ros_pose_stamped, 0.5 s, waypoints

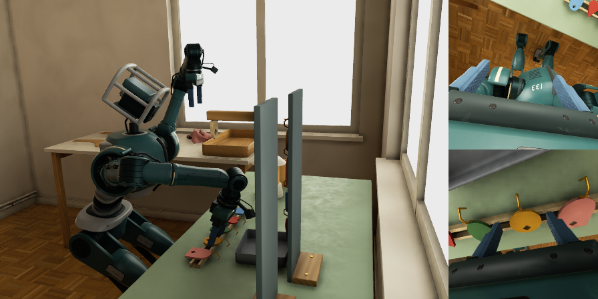R 432 -314 36, -33 5 -94, -14 -99 -1, 77. L 248 146 411, 0 0 -100, 0 -100 0, 110. Base. Camera 719 -1443 599, -21 95 -23, 98 21 -3
right_pose: {position: {x: 0.4324, y: -0.3143, z: 0.0362}, orientation: {x: -0.983, y: 0.069, z: 0.169, w: 0.015}}
right_gripper: {position: 0.0770}
left_pose: {position: {x: 0.2484, y: 0.1462, z: 0.4114}, orientation: {x: 1.000, y: 0.000, z: 0.000, w: 0.000}}
left_gripper: {position: 0.1100}
base: {forward: 0.0000, left: 0.0000, turn_left: 0.000}

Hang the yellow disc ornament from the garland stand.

right_pose: {position: {x: 0.4175, y: -0.3137, z: 0.0261}, orientation: {x: -0.983, y: 0.070, z: 0.167, w: 0.011}}
right_gripper: {position: 0.0690}
base: {forward: 0.0000, left: -0.0002, turn_left: 0.000}
